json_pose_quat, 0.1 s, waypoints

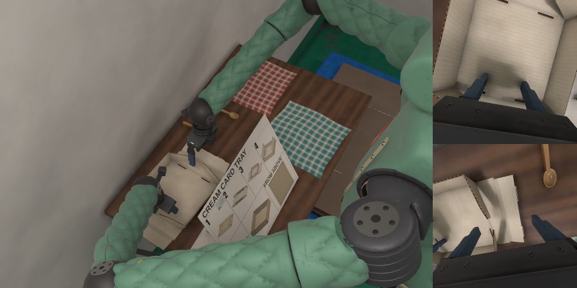R 692 -142 71, 1 3 -100, -9 -100 -3, 110. L 711 77 17, -1 -34 -94, -100 5 -1, 70. Base. Camera 136 738 1534, 29 -51 -81, -87 -49 -1
{"right": {"position": [0.692, -0.142, 0.071], "rotation": [0.016, -0.999, 0.044, -0.003], "gripper": 0.110}, "left": {"position": [0.711, 0.077, 0.017], "rotation": [0.124, 0.679, -0.713, 0.122], "gripper": 0.070}, "base": [0.000, 0.000, 0.000]}

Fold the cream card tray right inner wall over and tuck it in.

{"right": {"position": [0.691, -0.157, 0.077], "rotation": [0.021, -0.999, 0.039, -0.002]}, "left": {"position": [0.710, 0.076, 0.011], "rotation": [0.119, 0.679, -0.713, 0.127]}, "base": [0.000, -0.001, 0.000]}
